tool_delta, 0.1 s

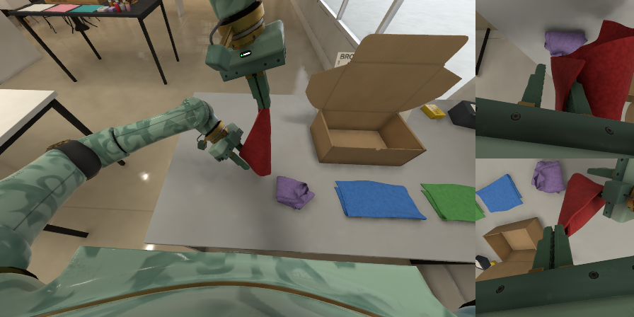R 56 213 289, 36 93 -6, -91 37 18, 3. L 31 428 273, 68 66 -31, 43 -1 90, 26. Base. Head 3 56. Camera 577, 0 83 56, 100 0 0

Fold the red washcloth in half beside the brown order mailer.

R500500500500500500497 L506501498 B500500500
